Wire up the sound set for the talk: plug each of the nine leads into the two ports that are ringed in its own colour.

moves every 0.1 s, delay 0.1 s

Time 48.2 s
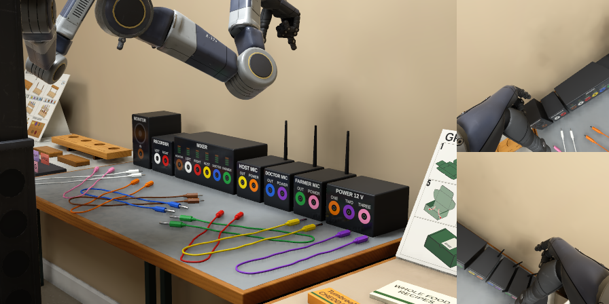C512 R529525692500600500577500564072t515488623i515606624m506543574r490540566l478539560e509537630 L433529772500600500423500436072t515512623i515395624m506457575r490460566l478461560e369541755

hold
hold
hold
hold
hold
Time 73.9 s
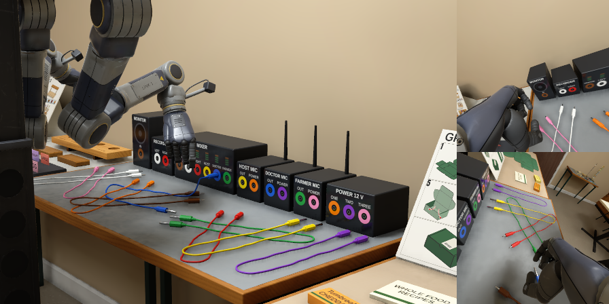C512 R477600679514598517511515402012t518528607i517567608m506543574r490540566l479540559e415564642 L397576775525597503452515413011t517472606i517434608m506457574r490460566l479461560e372579693

R516516445493527498500e485481517
R511523446493528499500e489478524
R507528449494527499500e497478528
R504528455495524499500e507488521
R503524465496520500500
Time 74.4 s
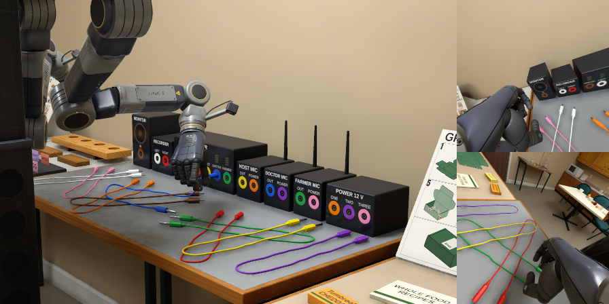C512 R484611649520598496464503407012t518528607i517567608m506543574r490540566l479540559e411555653 L397576775525597503452515413011t517472606i517434608m506457574r490460566l479461560e372579693

R502517476498514500500
R501509486499508500500
R500504494
R500501499500501500500
hold
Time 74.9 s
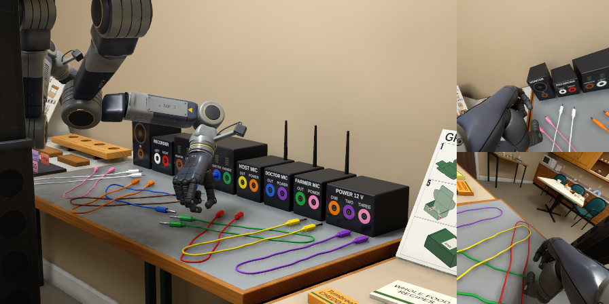C512 R484618640518598489448500415012t518528607i517567608m506543574r490540566l479540559e414556654 L397576775525597503452515413011t517472606i517434608m506457574r490460566l479461560e372579693

hold
B500502500
B500510500
B500522500
B500534500
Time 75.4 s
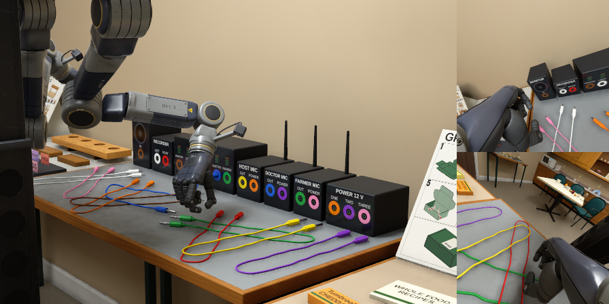C512 R483618642518598490448500415012t518528607i517567608m506543574r490540566l479540559e412556657 L396576776524597503452515413011t517472606i517434608m506457574r490460566l479461560e369579696

B501543500
B501551499
B501556499
B500557500
B500556500
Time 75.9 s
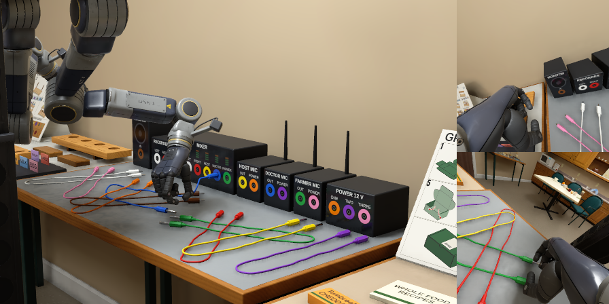C512 R466617663518598489448500415012t518528607i517567608m506543574r490540566l479540559e394556679 L379576798525597503452515413011t517472606i517434608m506457574r490460566l479461560e352579718

R500500497 B500553500
B501547499
B500539500
B500529500
B500517500
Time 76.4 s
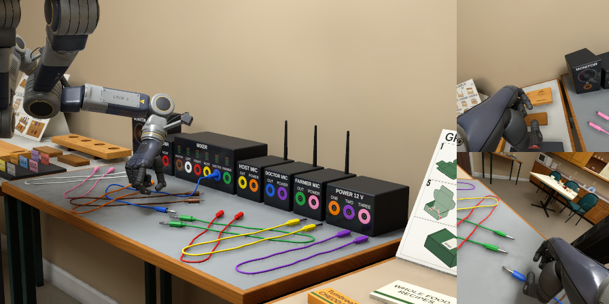C512 R450617683518598489448500415012t518528607i517567608m506543574r490540566l479540559e379557697 L363576818525597503452515413011t517472606i517434608m506457574r490460566l479461560e337579736

hold
hold
hold
hold
hold
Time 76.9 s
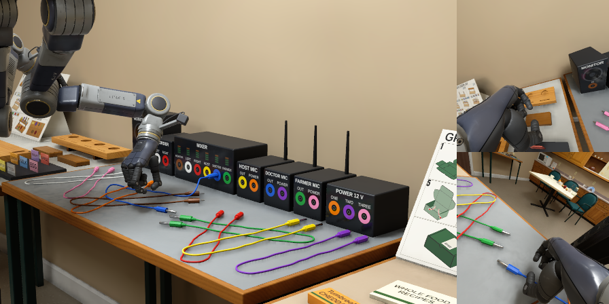C512 R449618683518598489447500415012t518528607i517567608m506543574r490540566l479540559e378556698 L362576818524597503452515414011t517472606i517434608m506457574r490460566l479461560e336579737

hold
hold
hold
hold
Re501503497
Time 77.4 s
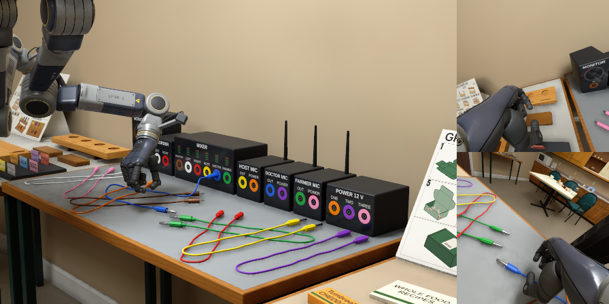C512 R448617684518598489448500415012t518528607i517567608m506543574r490540566l479540559e378556698 L361576819525597503452515413011t517472606i517434608m506457574r490460566l479461560e336579737

Re502512487
Re505519477
Re507522473
Re510521473
R500500499e512519473
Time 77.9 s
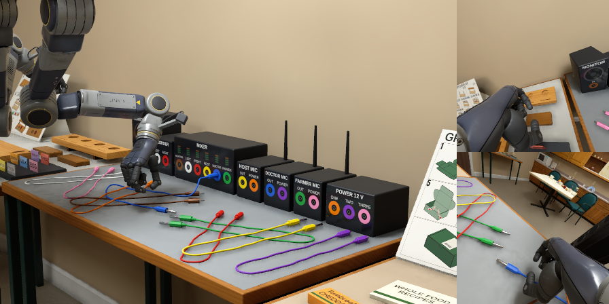C512 R448617684518598489448500415012t518528607i517567608m506543574r490540566l479540559e381566687 L361576819525597503452515413011t517472606i517434608m506457574r490460566l479461560e336579737

Re510514480
hold
hold
hold
R503503497500501500500
